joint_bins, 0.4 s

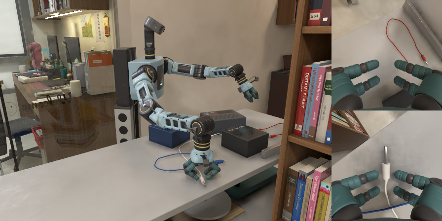R joints 32 58 2 49 45 -97 130, 411 -659 0, 0 0 -100, -97 -26 0, 26, tips 19 -21 109, 19 21 109, -19 21 109, -19 -21 109. L joints 77 13 -68 64 -128 71 -32, 689 38 128, 55 -16 -82, 11 -96 26, 26, tips 19 21 109, 19 -21 109, -19 -21 109, -19 22 109. Torso joints 626. Base. Camera 455 -1551 559, -19 94 -30, 98 19 -2

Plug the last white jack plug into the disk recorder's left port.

129 127 127 125 127 130 127 56 128 130 128 128 126 128 128 126 128 128 130 128 128 127 128 127 128 128 128 58 128 128 128 128 128 128 128 128 128 128 128 128 128 128 128 128
